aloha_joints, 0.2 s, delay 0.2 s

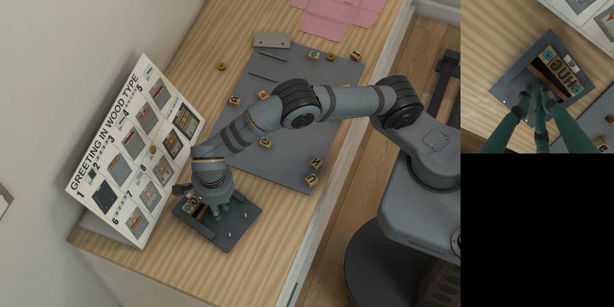R joints 22 -65 55 72 -16 62 129, 545 254 29, 0 0 -100, 97 -24 0, 23. Torso joints 722. Base. Camera 142 825 1644, 24 -40 -88, -91 -41 -6
[0.386, -1.128, 0.953, 1.264, -0.286, 1.082, 2.255, 0.18, 0.722, 0.000, 0.000, 0.000]

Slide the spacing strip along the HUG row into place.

[0.356, -1.063, 0.974, 1.217, -0.296, 1.112, 2.210, 0.18, 0.722, 0.000, 0.000, 0.000]
